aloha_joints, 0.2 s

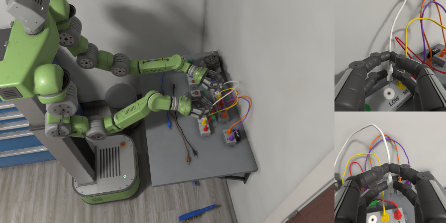R joints -6 -26 66 77 -5 -52 122, 671 -195 194, 95 -13 -28, -14 -99 -1, 0, tips 18 -6 144, 18 4 143, -18 11 146, -18 -11 146. L joints -6 15 35 44 72 -40 37, 779 -2 105, 79 -58 -21, -59 -80 0, 0, tips 18 4 147, 18 -6 147, -18 -12 145, -18 10 145. Torso joints 679. Base. Camera 440 -899 1246, 3 56 -82, 99 -14 -6
[-0.106, 0.263, 0.608, 0.773, 1.255, -0.694, 0.638, 0.00, 0.018, 0.004, 0.147, 0.018, -0.006, 0.147, -0.018, -0.012, 0.145, -0.018, 0.010, 0.145, -0.102, -0.446, 1.145, 1.343, -0.089, -0.913, 2.129, 0.00, 0.018, -0.006, 0.144, 0.018, 0.004, 0.143, -0.018, 0.011, 0.146, -0.018, -0.011, 0.146, 0.679, 0.000, 0.000, 0.000]

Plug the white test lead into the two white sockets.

[-0.101, 0.272, 0.564, 0.775, 1.298, -0.682, 0.578, 0.00, 0.018, -0.021, 0.131, 0.018, 0.028, 0.125, -0.018, 0.018, 0.128, -0.018, -0.019, 0.127, -0.102, -0.446, 1.145, 1.343, -0.090, -0.913, 2.129, 0.00, 0.018, 0.011, 0.135, 0.018, -0.019, 0.129, -0.018, -0.021, 0.127, -0.018, 0.022, 0.126, 0.679, 0.000, 0.000, 0.000]
